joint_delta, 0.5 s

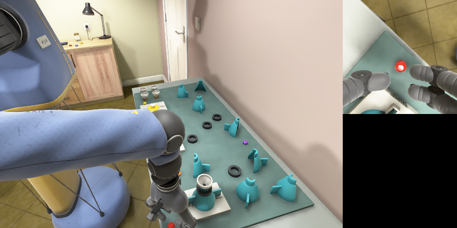R joints 106 81 -126 107 -69 -4 -21, 564 -644 57, 0 1 -100, -71 70 0, 24, tips 0 -24 159, 15 22 161, -15 23 160. Torso joints 754. Base. Camera 551 -953 668, 9 81 -58, 99 -16 -6

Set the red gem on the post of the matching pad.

R433486526488537482501490t500506500i500495500m500495500 T502 B500500500
